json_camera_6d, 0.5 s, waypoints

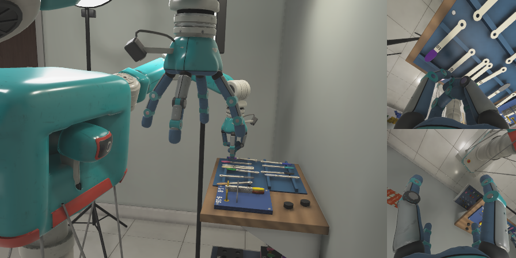R -3 -6 494, -3 98 21, 29 -19 94, 126, tips 0 -73 123, 72 0 123, 0 72 123, -72 0 123. L 133 84 1118, -3 98 21, 98 7 -20, 0, tips 0 -11 107, 10 0 123, 0 16 79, -15 0 123. Base. Camera 355, 3 -98 -21
{"right": {"position": [-0.003, -0.006, 0.494], "rotation": [-0.956, -0.094, 0.279, 0.292, -0.192, 0.937], "gripper": 0.126, "thumb": [0.000, -0.073, 0.123], "index": [0.072, 0.000, 0.123], "middle": [0.000, 0.072, 0.123], "ring": [-0.072, 0.000, 0.123]}, "left": {"position": [0.133, 0.084, 1.118], "rotation": [0.206, -0.201, 0.958, 0.978, 0.072, -0.196], "gripper": 0.000, "thumb": [0.000, -0.011, 0.107], "index": [0.010, 0.000, 0.123], "middle": [0.000, 0.016, 0.079], "ring": [-0.015, 0.000, 0.123]}, "base": [0.000, 0.000, 0.000]}

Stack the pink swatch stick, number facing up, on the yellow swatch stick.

{"right": {"position": [-0.003, -0.006, 0.494], "rotation": [-0.956, -0.095, 0.279, 0.292, -0.192, 0.937], "gripper": 0.126, "thumb": [0.000, -0.073, 0.123], "index": [0.072, 0.000, 0.123], "middle": [0.000, 0.072, 0.123], "ring": [-0.072, 0.000, 0.123]}, "left": {"position": [0.143, 0.108, 1.124], "rotation": [0.215, -0.201, 0.956, 0.976, 0.066, -0.205], "gripper": 0.000, "thumb": [0.000, -0.014, 0.104], "index": [0.009, 0.000, 0.122], "middle": [0.000, 0.017, 0.080], "ring": [-0.014, 0.000, 0.123]}, "base": [0.000, 0.000, 0.000]}
